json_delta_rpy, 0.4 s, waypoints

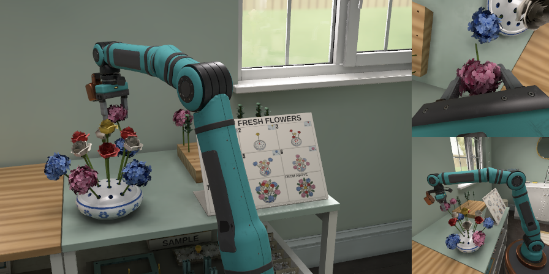R 658 446 1007, -9 -7 -99, -75 66 2, 76. Base. Camera -901 121 1423, 95 0 -30, 0 -100 -1

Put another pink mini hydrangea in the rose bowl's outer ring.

{"arm": {"position": {"x": -106.1, "y": 117.4, "z": -19.2}, "rotation": {"roll": -9.1, "pitch": 8.7, "yaw": -3.6}, "grip": 0.67}, "base": {"forward": 0.1, "left": -0.2, "turn_left": 0.0}}
